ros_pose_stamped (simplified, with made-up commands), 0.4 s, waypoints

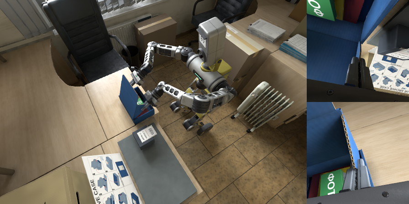R 565 -237 901, 83 -3 -55, -5 -100 -3, 2. L 562 -11 902, 83 6 -55, -9 100 -2, 2. Base. Camera 717 485 1806, -23 -47 -85, -87 49 -4
right_pose: {position: {x: 0.5655, y: -0.2373, z: 0.9013}, orientation: {x: -0.880, y: 0.029, z: -0.474, w: 0.001}}
right_gripper: {position: 0.0022}
left_pose: {position: {x: 0.5618, y: -0.0112, z: 0.9019}, orientation: {x: -0.043, y: 0.879, z: 0.012, w: 0.475}}
left_gripper: {position: 0.0022}
base: {forward: 0.0000, left: 0.0000, turn_left: 0.000}

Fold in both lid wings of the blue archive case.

right_pose: {position: {x: 0.5447, y: -0.2381, z: 0.8575}, orientation: {x: -0.765, y: 0.040, z: -0.643, w: 0.007}}
right_gripper: {position: 0.0000}
left_pose: {position: {x: 0.5402, y: -0.0126, z: 0.8572}, orientation: {x: -0.049, y: 0.766, z: 0.008, w: 0.641}}
left_gripper: {position: 0.0000}
base: {forward: 0.0002, left: 0.0000, turn_left: 0.000}
